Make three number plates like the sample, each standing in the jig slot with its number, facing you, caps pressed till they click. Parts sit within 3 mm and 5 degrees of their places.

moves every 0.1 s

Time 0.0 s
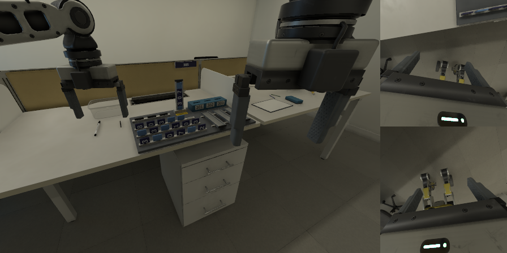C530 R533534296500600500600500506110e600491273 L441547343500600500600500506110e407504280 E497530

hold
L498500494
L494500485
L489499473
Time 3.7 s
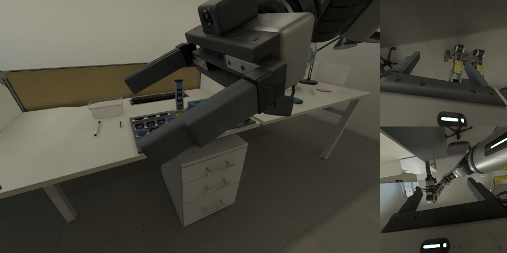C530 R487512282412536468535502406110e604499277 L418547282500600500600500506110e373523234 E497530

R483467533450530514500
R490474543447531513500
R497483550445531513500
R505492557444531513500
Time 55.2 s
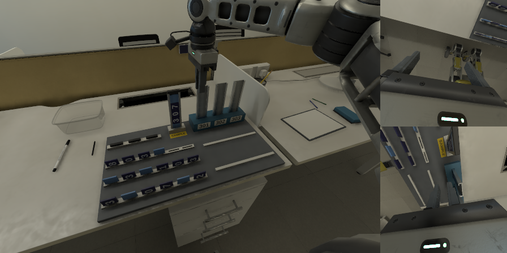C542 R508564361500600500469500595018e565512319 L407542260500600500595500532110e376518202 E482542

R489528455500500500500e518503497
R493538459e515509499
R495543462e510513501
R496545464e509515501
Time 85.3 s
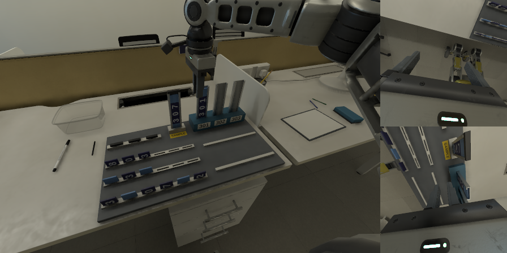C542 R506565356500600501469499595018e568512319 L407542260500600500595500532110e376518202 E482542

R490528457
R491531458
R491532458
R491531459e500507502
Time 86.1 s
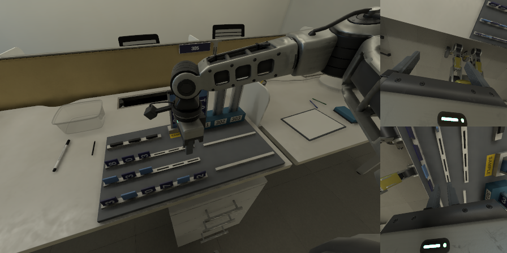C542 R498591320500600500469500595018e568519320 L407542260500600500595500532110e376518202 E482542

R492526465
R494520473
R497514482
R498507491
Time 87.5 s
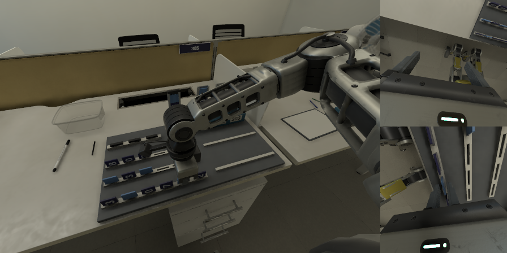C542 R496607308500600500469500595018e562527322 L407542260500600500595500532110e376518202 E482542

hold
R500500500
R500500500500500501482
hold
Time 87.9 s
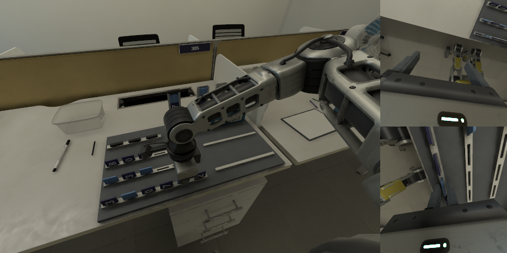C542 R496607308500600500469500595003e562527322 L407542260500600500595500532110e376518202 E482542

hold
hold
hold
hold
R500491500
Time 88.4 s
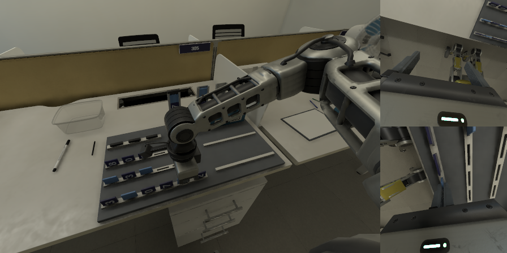C542 R496607308499600500469500595003e562527322 L407542260500600500595500532110e376518202 E482542

R500480500
R501466503e507480497
R504458508e511476495
R509460520e516478493
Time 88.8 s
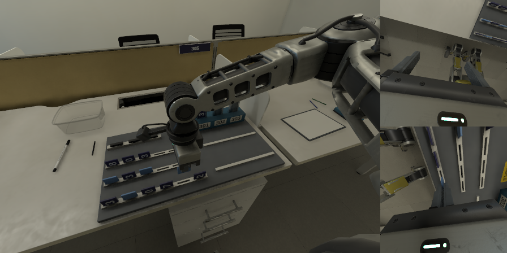C542 R497592310499600500469499595003e566520321 L407542260500600500595500532110e376518202 E482542

R515466531
R519472540
R520475542
R520477543
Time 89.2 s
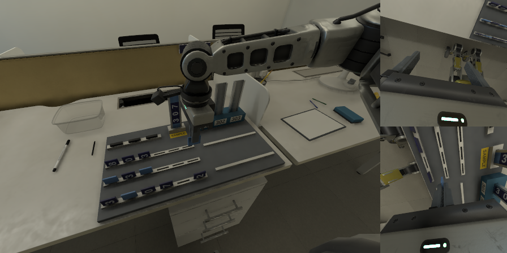C542 R505580327499600500469500595003e575515318 L407542260500600500595500532110e376518202 E482542

R520477543
R520477544
R520477544
R520477543e501493498
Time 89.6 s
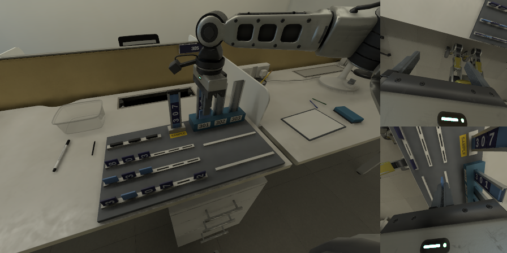C542 R513570346499600500469500595003e579514316 L407542260500600500595500532110e376518202 E482542

R520477543e496493500
R520477543e493494501
R520478543e488494503
R520478543
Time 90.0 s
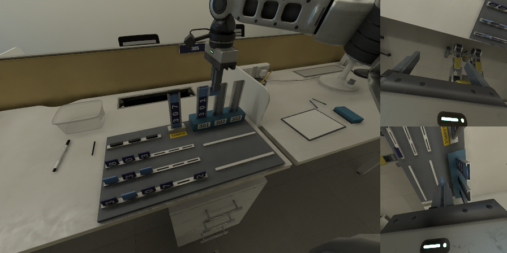C542 R522560364499600500469500595003e577512316 L407542260500600500595500532110e376518202 E482542

R519480542
R517490537
R514500531
R511508524
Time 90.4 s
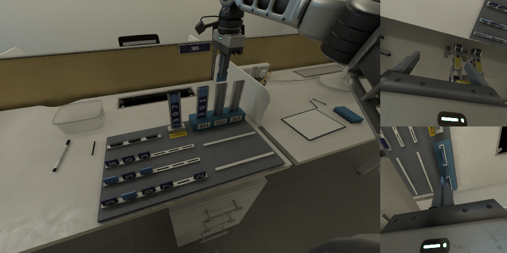C542 R528557379499600500469500595003e568512318 L407542260500600500595500532110e376518202 E482542

R507511516
R503509508
R501503503500500500500
hold
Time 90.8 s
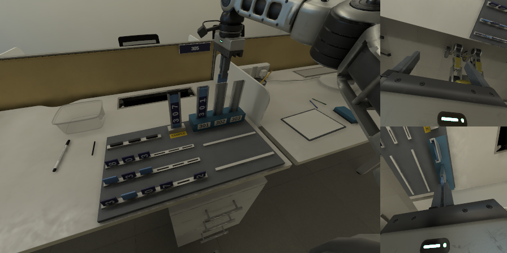C542 R530560382499600500469500595003e565514320 L407542260500600500595500532110e376518202 E482542

hold
hold
R500501500
R500503500
R500505500
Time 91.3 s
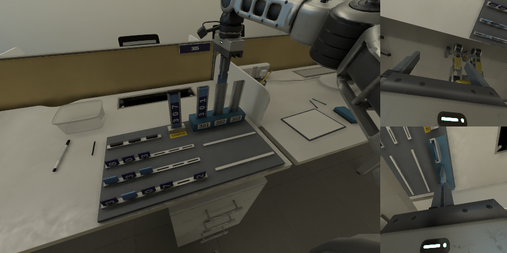C542 R530561382499600500469500595003e565514320 L407542260500600500595500532110e376518202 E482542

R500506500
R500505500
R500505500
R500505500
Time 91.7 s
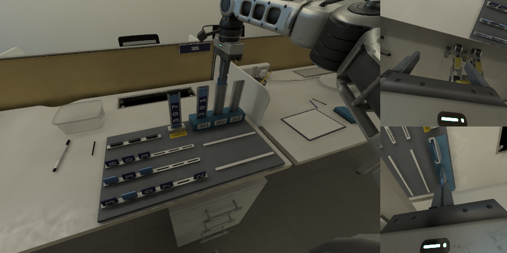C542 R530563382499600500469500595003e566515320 L407542260500600500595500532110e376518202 E482542

R500506500
R500504500
hold
hold
R500500500500500500515
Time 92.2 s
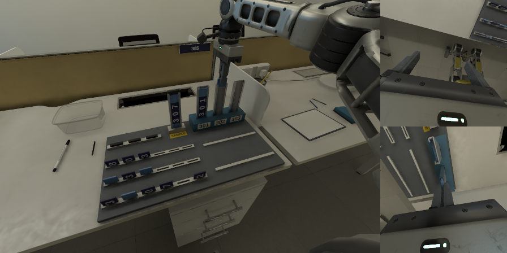C542 R530564382499600500469500595003e566516320 L407542260500600500595500532110e376518202 E482542

hold
hold
hold
hold
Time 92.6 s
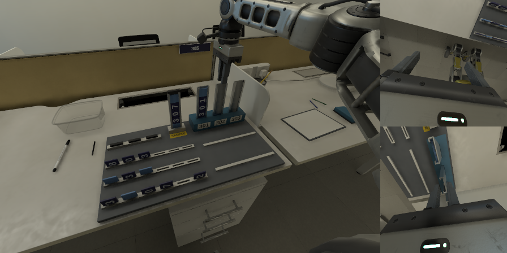C542 R530564382499600500469500595018e566516320 L407542260500600500595500532110e376518202 E482542

hold
R499493493
R497488485
R492492472e522489492
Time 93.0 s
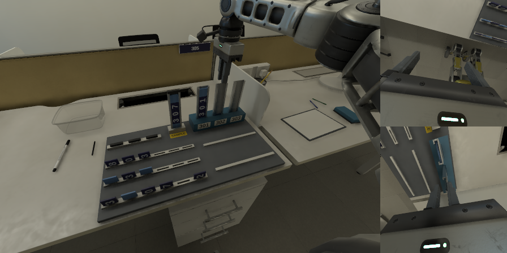C542 R529562379499600500469500595018e569515319 L407542260500600500595500532110e376518202 E482542

R484502461
R475511458
R468517462
R462522468
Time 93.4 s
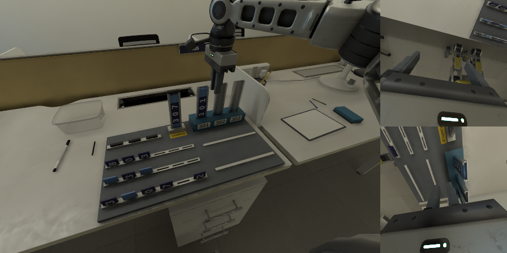C542 R521564365499600500469499595018e576514317 L407542260500600500595500532110e376518202 E482542

R458525474e481505507
R457526477e475505508
R457526478e472506508
R457526478
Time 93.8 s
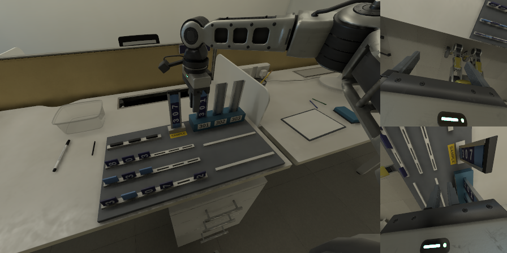C542 R502576352500600500469500595018e566516320 L407542260500600500595500532110e376518202 E482542

R457526478500500500500
R457526477
R457525478
R457525478e463509500
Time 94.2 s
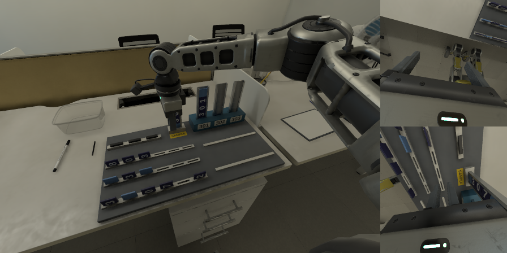C542 R483587342500600500469500595018e552521322 L407543260500600500595500532110e376518202 E482542

R458525478
R459524479
R463523481
R471518485
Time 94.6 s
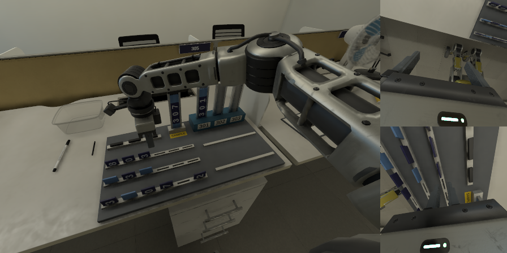C542 R466598333500600500469500595018e535527320 L407542260500600500595500532110e376518202 E482542

R481511490
R490505495
hold
hold
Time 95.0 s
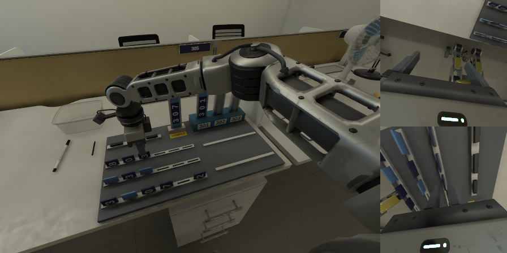C542 R461601330500600500469500595018e530529319 L407542260500600500595500532110e376518202 E482542

hold
hold
R500507500
R500513500
R500516500e497506499
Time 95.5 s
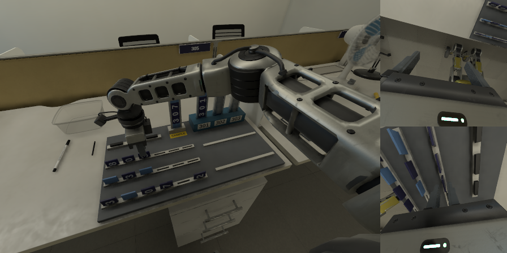C542 R461604330499600500469500595018e530531319 L407542260500600500595500532110e376518202 E482542

R501514500e497505500
R500508500e497503500
R500503500
R500500500
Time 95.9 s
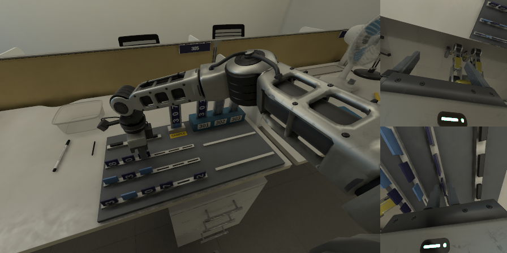C542 R461607330500600500469500595018e529532319 L407542260500600500595500532110e376518202 E482542

R500500500500500500482
hold
R500500500
hold
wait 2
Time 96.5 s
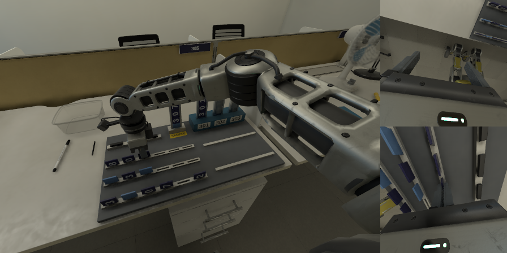C542 R461607330500600500469500595003e529532319 L407542260500600500595500532110e376518202 E482542

R500490500
R501478500
R503465502
R508458506
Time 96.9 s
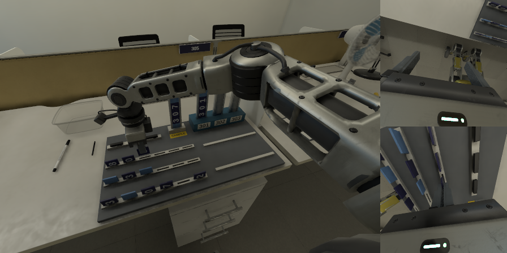C542 R461599331499600500469500595003e531528319 L407542260500600500595500532110e376518202 E482542

R520459514e521475503
R532466522
R539473526
R541477527
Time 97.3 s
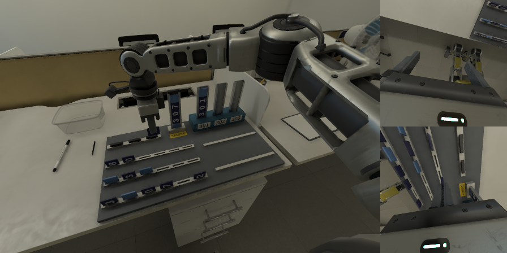C542 R471585338499600500469500595003e543519321 L407542260500600500595500532110e376518202 E482542

R541477528
R541477529e530490499
R541478529e528488497
R541478528
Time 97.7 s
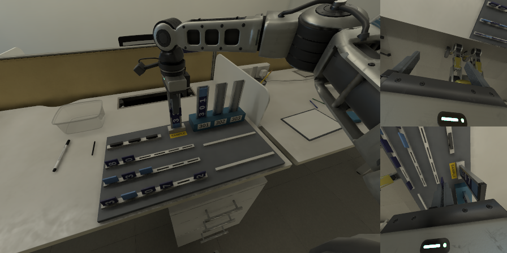C542 R491574351499600500469500595003e556515321 L407542260500600500595500532110e376518202 E482542

R541477528
R541477528
R541478528
R541478528
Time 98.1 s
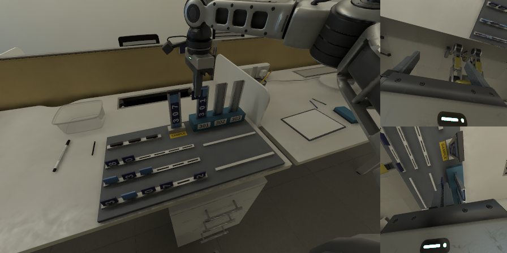C542 R508564363499600500469500595003e566513319 L407542260500600500595500532110e376518202 E482542

R541477528e510493496
R540479528e505493497
R533489527e499498499
R526500525
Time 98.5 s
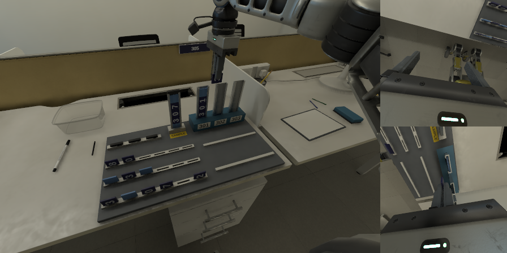C542 R523557374499600500469500595003e568512319 L407542260500600500595500532110e376518202 E482542

R517508520
R509511515
R504508508
R501503503
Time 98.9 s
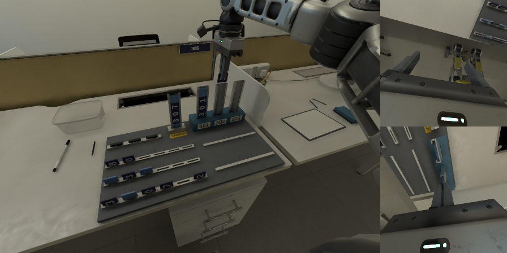C542 R530560382499600500469500595003e565514320 L407542260500600500595500532110e376518202 E482542

hold
hold
hold
R500501500
R500503500
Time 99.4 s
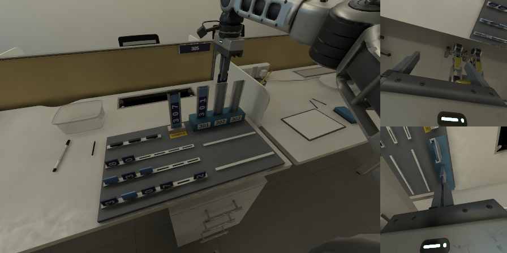C542 R530560382500600500469500595003e565514320 L407542260500600500595500532110e376518202 E482542

R500505500
R500506500
R500505500
R500505500
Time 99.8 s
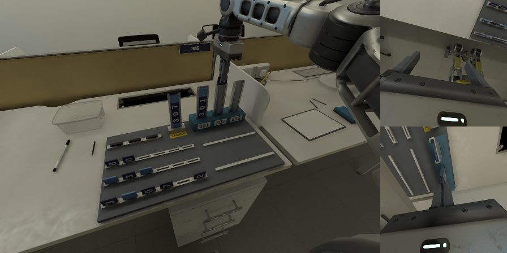C542 R530562382500600500469500595003e565515320 L407542260500600500595500532110e376518202 E482542

R500505500
R500506500
R500504500
R500502500
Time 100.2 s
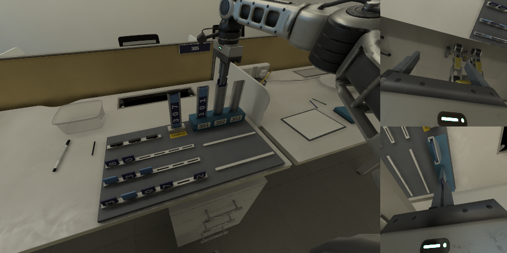C542 R530564382500600500469500595003e566516320 L407542260500600500595500532110e376518202 E482542

hold
hold
R500500500500500500515
hold
hold
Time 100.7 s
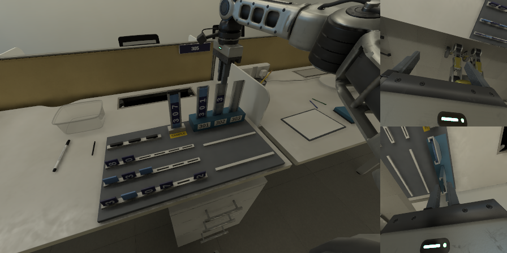C542 R530565382500600500469500595018e566516320 L407542260500600500595500532110e376518202 E482542

hold
hold
hold
R499493493
R496488485
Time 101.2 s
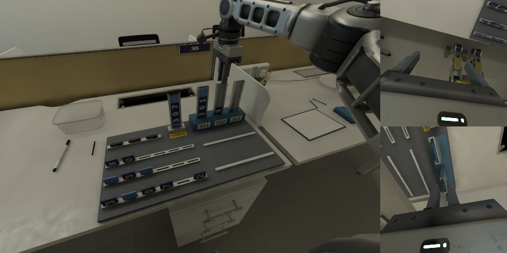C542 R530564382500600500469500595018e567516320 L407542260500600500595500532110e376518202 E482542

R491492471
R484501461e525493491
R475510458e517496494
R467515462e503500499
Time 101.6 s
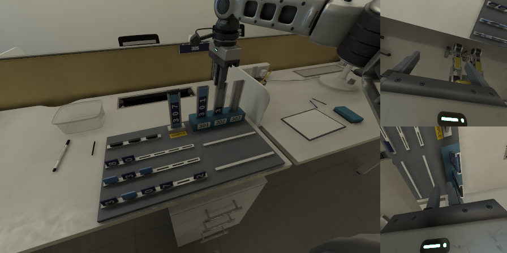C542 R523563367500600500469499595018e575513317 L407542260500600500595500532110e376518202 E482542

R460520469e490503504
R456522475e480506507
R454522478e474506508
R455523478e471505507
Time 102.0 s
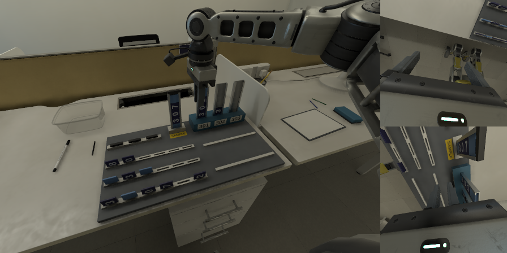C542 R505572355500600500469500595018e568515319 L407542260500600500595500532110e376518202 E482542

R456523478
R455522478
R455522479
R455522479
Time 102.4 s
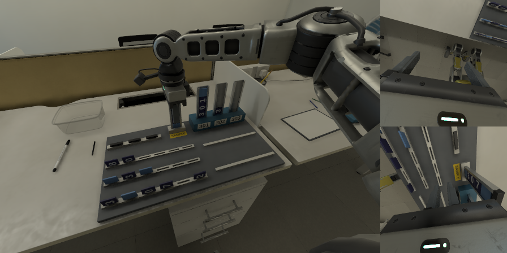C542 R488580346500600500469500595018e554519322 L407542260500600500595500532110e376518202 E482542

R455523478e462508499
R456523478
R456522479
R456522479
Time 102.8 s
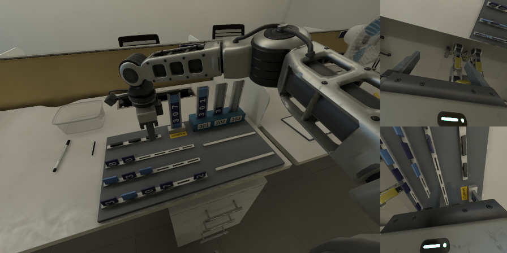C542 R467592336500600500469500595018e536524320 L407542260500600500595500532110e376518202 E482542

R457521479
R461520481
R470515485
R480510490e479506491
